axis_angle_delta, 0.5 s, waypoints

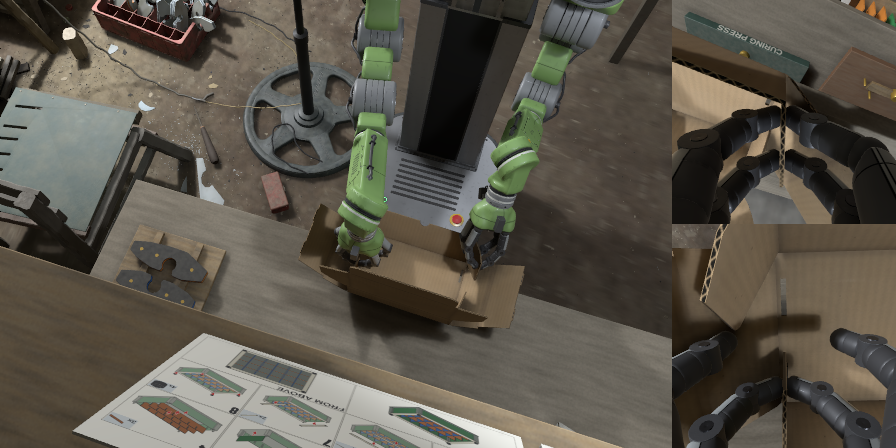R 587 -90 50, 1 0 -100, 2 100 0, 65, tips 18 -40 147, 18 41 147, -18 7 143, -18 -7 143. L 520 159 60, 59 -1 -81, -27 94 -21, 0, tips 19 6 146, 18 -8 146, -18 -8 147, -18 6 147. Base. Camera 1056 28 1400, -36 -13 -92, -31 95 -2

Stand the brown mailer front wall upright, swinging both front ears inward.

right position: 0.0 0.0 -0.1; rotation: 0.86 0.13 0.50 0.1; gripper: 6.5; thumb: 0.0 0.0 0.0; index: 0.0 0.0 0.0; middle: 0.0 -1.2 -0.6; ring: 0.0 1.2 -0.6
left position: 1.9 -1.5 -0.2; rotation: 0.36 0.66 -0.66 25.9; thumb: 0.0 -1.6 -0.8; index: 0.0 2.1 -1.1; middle: 0.0 2.4 -1.2; ring: 0.0 -2.4 -1.3
base: 0.0 0.0 0.0
